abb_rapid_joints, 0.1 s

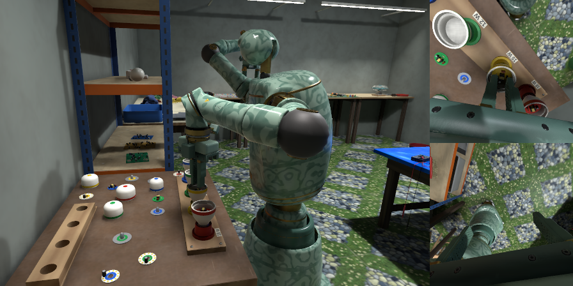R joints 143 19 45 112 1 124 30, 91 -520 337, 0 1 -100, -68 -73 -1, 110. L joints 124 83 -103 136 134 -114 -46, 371 336 109, 0 0 -100, -69 72 0, 15. Torso joints 204. Base. Camera 357 1023 411, -4 -96 -27, -100 4 2
T_ROB_R: MoveAbsJ [143.4,18.8,44.9,111.8,1.2,123.8,30.3], vmax, fine, tool0;
T_ROB_R: g_MoveTo 110.0;
T_ROB_L: MoveAbsJ [124.4,83.1,-102.5,136.2,134.3,-114.0,-45.8], vmax, fine, tool0;
T_ROB_L: g_MoveTo 15.2;
Set_torso [204.5];
Set_base [0.0,0.0,0.0];

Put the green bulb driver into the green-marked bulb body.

T_ROB_R: MoveAbsJ [142.5,18.9,45.3,112.5,1.9,123.5,30.4], vmax, fine, tool0;
T_ROB_L: MoveAbsJ [126.1,77.9,-104.4,133.0,134.6,-112.3,-37.6], vmax, fine, tool0;
T_ROB_L: g_MoveTo 26.2;
Set_torso [208.1];
Set_base [0.0,0.1,0.0];
